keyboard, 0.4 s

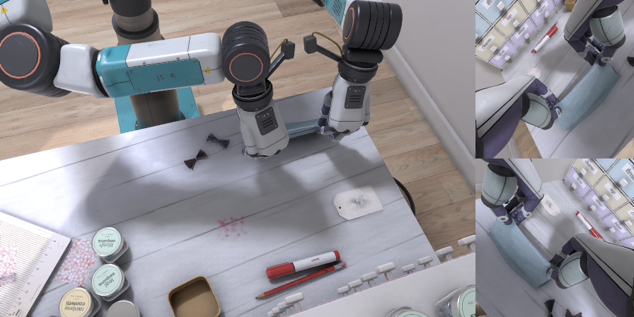R 77 602 369, -10 95 30, 52 31 -80, 0, tips 16 40 122, 22 53 121, 4 51 124, -13 48 119, -28 50 106. L 203 601 415, -10 95 31, -8 -32 95, 0, tips 17 -46 119, 22 -60 122, 4 -56 122, -12 -54 120, -28 -56 107. Camera 1405, 4 88 48, 100 -5 0

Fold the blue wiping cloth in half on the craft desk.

R> d11 f21 s34 i5 j2 L> d11 f21 s35 i5 j2
